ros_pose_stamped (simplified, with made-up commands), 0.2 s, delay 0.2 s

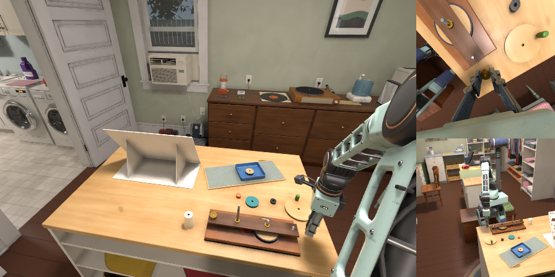R 401 -239 81, 0 0 -100, 85 -53 0, 25. Base. Camera 10 131 685, 85 -4 -52, -4 -100 0
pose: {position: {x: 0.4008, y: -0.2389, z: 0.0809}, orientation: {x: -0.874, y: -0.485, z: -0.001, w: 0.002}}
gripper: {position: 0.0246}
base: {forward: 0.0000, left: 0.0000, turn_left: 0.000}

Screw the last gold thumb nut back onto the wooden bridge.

pose: {position: {x: 0.4102, y: -0.2000, z: 0.1447}, orientation: {x: -0.604, y: -0.797, z: -0.002, w: 0.003}}
gripper: {position: 0.0137}
